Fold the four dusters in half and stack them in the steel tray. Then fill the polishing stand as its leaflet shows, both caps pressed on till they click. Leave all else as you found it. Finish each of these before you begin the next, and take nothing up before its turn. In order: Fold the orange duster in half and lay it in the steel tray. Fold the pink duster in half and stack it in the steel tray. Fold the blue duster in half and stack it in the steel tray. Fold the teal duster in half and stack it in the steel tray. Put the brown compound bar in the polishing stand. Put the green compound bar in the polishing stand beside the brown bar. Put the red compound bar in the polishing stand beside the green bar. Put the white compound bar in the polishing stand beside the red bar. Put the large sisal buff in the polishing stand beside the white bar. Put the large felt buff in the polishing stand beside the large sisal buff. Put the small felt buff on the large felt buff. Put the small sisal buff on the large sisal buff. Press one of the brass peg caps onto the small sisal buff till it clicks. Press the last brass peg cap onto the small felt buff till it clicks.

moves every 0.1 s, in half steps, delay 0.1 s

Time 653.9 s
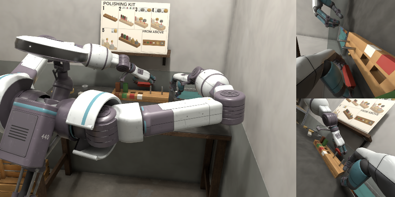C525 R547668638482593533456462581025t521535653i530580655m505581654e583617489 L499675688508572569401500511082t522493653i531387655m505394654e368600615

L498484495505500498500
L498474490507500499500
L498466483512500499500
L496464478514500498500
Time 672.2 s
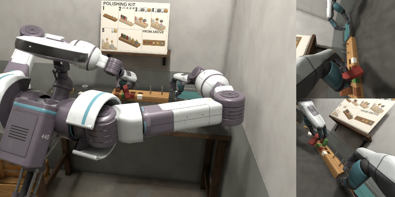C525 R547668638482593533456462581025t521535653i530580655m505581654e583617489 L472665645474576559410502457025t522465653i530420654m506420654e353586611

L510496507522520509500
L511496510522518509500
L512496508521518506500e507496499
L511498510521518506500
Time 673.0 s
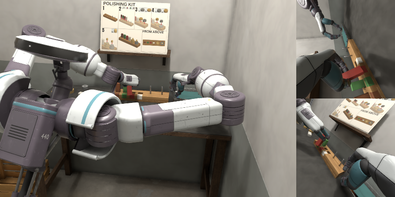C525 R547668638482593533456462581025t521535653i530580655m505581654e583617489 L478663650487550586401501485025t522465653i530420654m506420654e354586611

L511504519521520502500e469552511
L508506524521520499500
L508508529521520499500
L507506530520520501500
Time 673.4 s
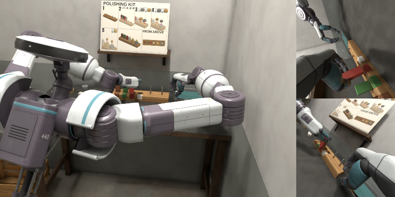C525 R547668638482593533456462581025t521535653i530580655m505581654e583617489 L480663655500535594400501500025t522465653i530420654m506420654e350595613

L505508530513516500500
L501506528507510499500
L498506526
L499504520
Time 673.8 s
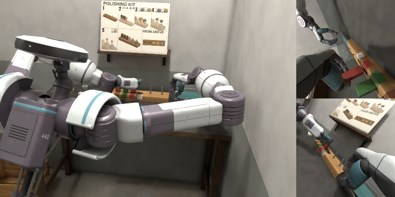C525 R547668638482593533456462581025t521535653i530580655m505581654e583617489 L482664661510525596401500511025t522465653i530420654m506420654e346600613

L499502511
L501500503
hold
hold
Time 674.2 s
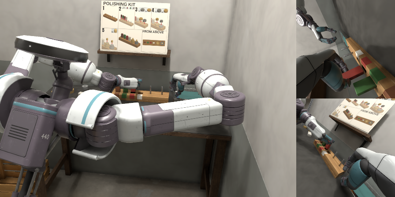C525 R547668638482593533456462581025t521535653i530580655m505581654e583617489 L482665664511525596401500511025t522465653i530420654m506420654e345602614

hold
L499502497
L497506496e500500500
L497508496t500483495i499511497m501506498e500500500
L498508499e504506502
L500508500e504506502
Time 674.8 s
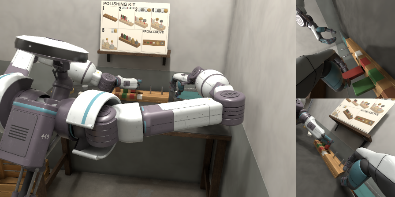C525 R547668638482593533456462581025t521535653i530580655m505581654e583617489 L482666664511525596401500511025t522465653i530420654m506420654e345602614

L500506500e504504502
L500510500e502504501
L500510500
L500508500
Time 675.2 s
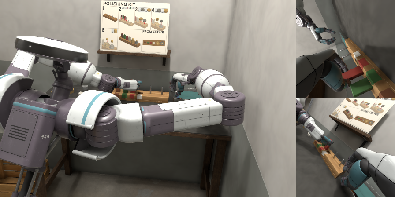C525 R547668638482593533456462581025t521535653i530580655m505581654e583617489 L482668664511525596401500511025t522465653i529420654m506420655e346603614

L500510500
L500508500
L500508500
L500508500
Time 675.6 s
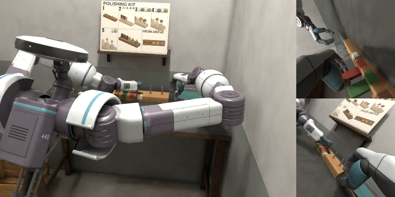C525 R547668638482593533456462581025t521535653i530580655m505581654e583617489 L482670664511525596401500511025t522465653i529420654m506420655e346604614

L500508500
L500508500
L500510500
L500510500
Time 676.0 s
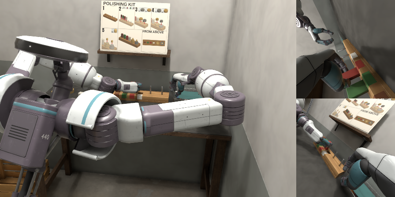C525 R547668638482593533456462581025t521535653i530580655m505581654e583617489 L482671664511525596401500511025t522465653i529420654m506420655e346606614

L499510502
L499508502
L500508500
hold
